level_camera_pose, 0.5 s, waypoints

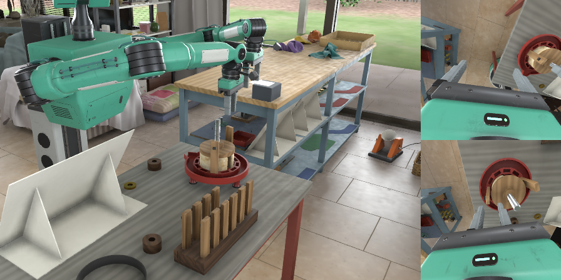R 80 514 1410, 0 100 0, -48 0 -88, 32. L 171 465 1615, 0 100 -1, -44 -1 -90, 110. Base. Camera 768, 1 41 91, 100 -2 0
R520629603500600500452500412032 L543616654500600499456499410110 B500500500

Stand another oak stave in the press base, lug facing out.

R517621580500600500487500401032
